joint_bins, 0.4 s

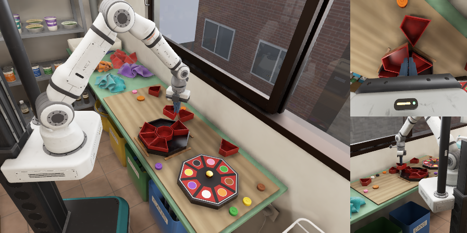R joints -25 35 104 0 41 -39, 541 229 934, 0 0 -100, 90 -43 0, 2. Torso joints 538. Base. Camera 397 -691 1601, 12 79 -61, 99 -10 6

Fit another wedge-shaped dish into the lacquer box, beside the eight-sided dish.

163 128 131 127 126 76 0 128 128 128 128
